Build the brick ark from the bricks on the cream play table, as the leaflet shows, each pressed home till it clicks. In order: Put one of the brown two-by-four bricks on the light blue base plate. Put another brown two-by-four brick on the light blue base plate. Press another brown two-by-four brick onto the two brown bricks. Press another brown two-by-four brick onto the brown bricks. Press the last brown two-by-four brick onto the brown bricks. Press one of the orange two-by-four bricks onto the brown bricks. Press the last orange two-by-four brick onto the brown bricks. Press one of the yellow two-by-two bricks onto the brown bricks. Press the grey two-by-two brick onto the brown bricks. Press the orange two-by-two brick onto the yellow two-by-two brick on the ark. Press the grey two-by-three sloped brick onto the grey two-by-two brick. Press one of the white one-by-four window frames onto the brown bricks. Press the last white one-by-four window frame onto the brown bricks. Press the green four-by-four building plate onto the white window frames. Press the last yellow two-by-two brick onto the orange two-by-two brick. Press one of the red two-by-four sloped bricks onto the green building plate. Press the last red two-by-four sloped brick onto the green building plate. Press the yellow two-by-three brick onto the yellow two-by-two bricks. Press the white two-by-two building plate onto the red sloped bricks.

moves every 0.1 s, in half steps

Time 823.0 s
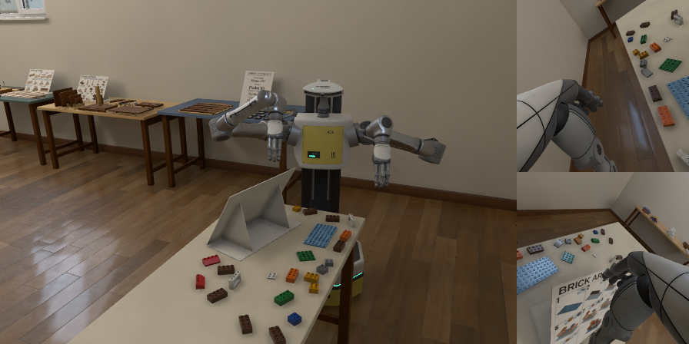C521 R518652707500600500487500401104t509490633i525612635m507613635r489613631e450637766 L621671674500600500513500599104t509510633i525388635m506387635r489387631e698660731

R501498502 L501498502
hold
R504502505501500496500
R508506512503500491500e494506506
R513508519507502483500e489506512
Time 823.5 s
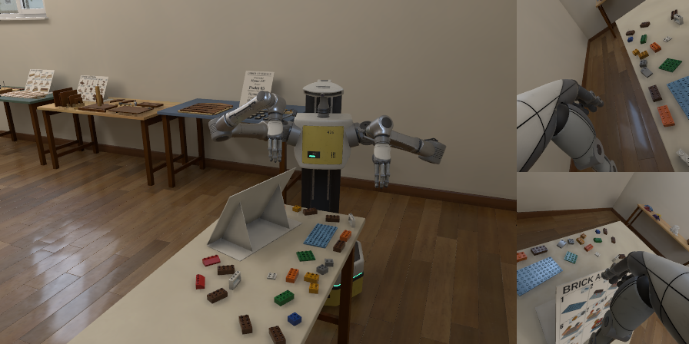C521 R519653708505600502486503401104t509490633i525612635m507613635r489613631e449638767 L621671673500600500513500599104t509510633i525388635m506387635r489387631e698660731

R518508523511504475500e486508515
R523510530512504466500e484508522
R527508537516506459500e480512528
R532504544522510453500e477516531
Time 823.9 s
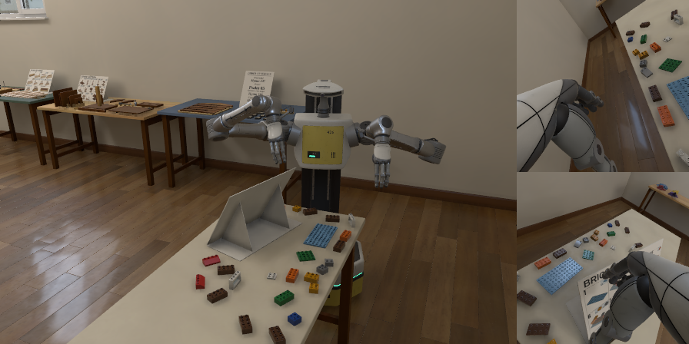C521 R526655715530595511485517403104t509490633i525612635m506613635r489613631e446639772 L621671674500600500513500599104t509510633i525388635m506387635r489387631e698660731

R537496549528516444500e476514535
R539484553534520438500e472514543
R539470553541524432500e470512550
R535454549547530425500e472512554
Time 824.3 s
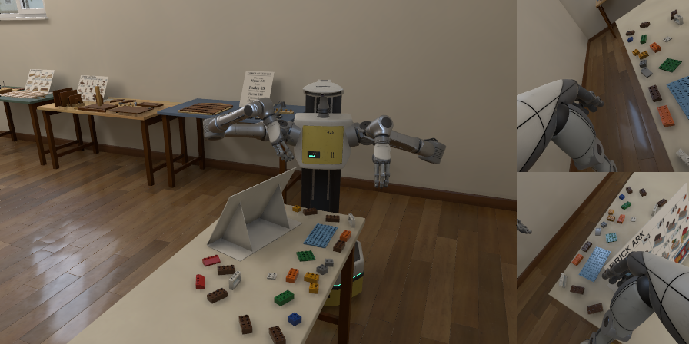C521 R536650726571566525485548414104t509490633i525612635m506613635r489613631e440641781 L621671674500600500513500599104t509510633i525388635m506387635r489387631e698660731

R527438542554538421500e473512558
R516422528561542418500e474508561
R502410512571548415500e477506563
R482404489578552413500e480500566
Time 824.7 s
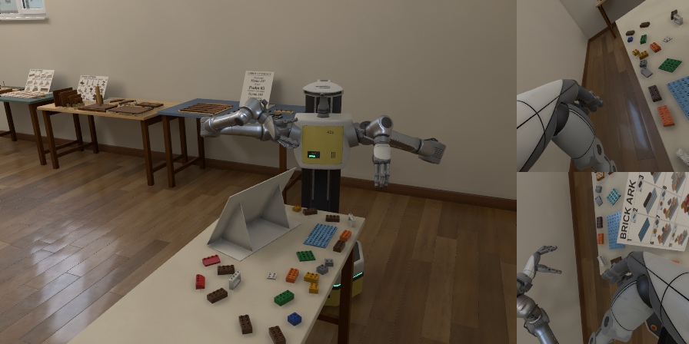C521 R539630730599504511503586450104t509490633i525612635m506613635r489613631e434642794 L621671674500600500513500599104t509510633i525388635m506387635r489387631e698660731

R460404467584556411500e481498570
R434412446590560409500e485494570
R409430429594562408500e489490569
R384452416597564406500e492486570
